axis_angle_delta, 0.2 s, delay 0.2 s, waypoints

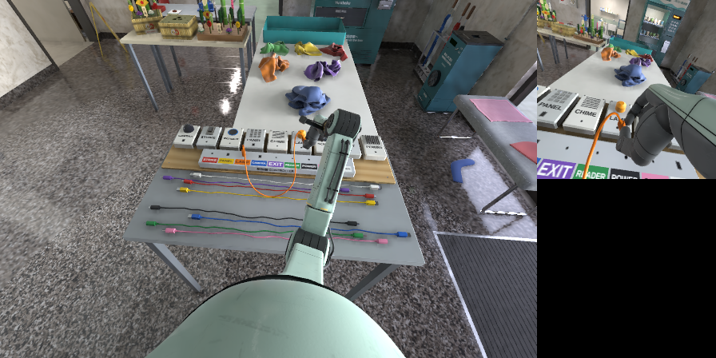R 766 -64 106, 13 35 -93, 98 -21 5, 0, tips 24 42 129, 24 67 131, 8 54 76, -14 52 67. Base. Camera 106 8 678, 63 7 -77, 11 -99 0

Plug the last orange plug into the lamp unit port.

position: -5.5 -2.1 -0.4; rotation: -0.99 0.10 0.13 17.4; thumb: 0.1 1.6 -0.8; index: 0.4 -1.6 -1.0; middle: 0.0 0.0 0.0; ring: 0.0 -0.1 0.1
base: 0.0 0.0 0.0
